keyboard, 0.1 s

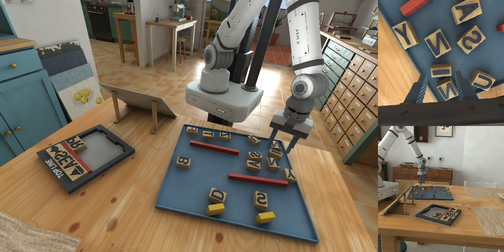R 350 403 463, 0 100 -1, -85 1 53, 50. Base. Camera 460, 5 59 80, 100 -8 0

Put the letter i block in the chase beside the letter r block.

> f7 q1
